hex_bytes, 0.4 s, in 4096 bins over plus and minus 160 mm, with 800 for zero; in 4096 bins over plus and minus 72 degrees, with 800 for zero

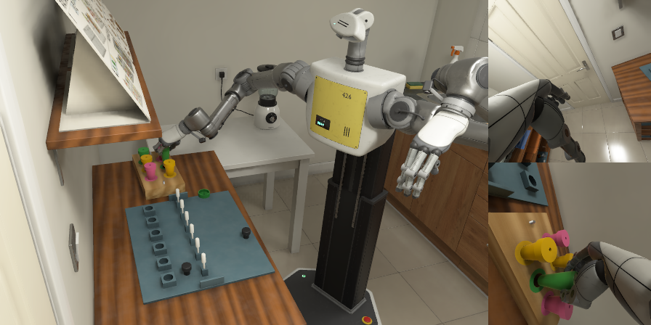R -331 906 1693, -36 80 48, -82 -2 -57, 32, tips 15 27 134, 26 75 135, 7 75 135, -11 46 60. L 385 475 786, 0 100 0, 73 0 68, 104, tips 9 10 133, 25 -112 135, 7 -113 135, -11 -113 131. Base. Camera 1901, 1 49 87, 100 -2 0

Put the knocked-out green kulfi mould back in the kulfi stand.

8DF7FC9238018087FFD61800800800800800800800800800800800800800800800800800800000800800800800800800800800800800800800800800800
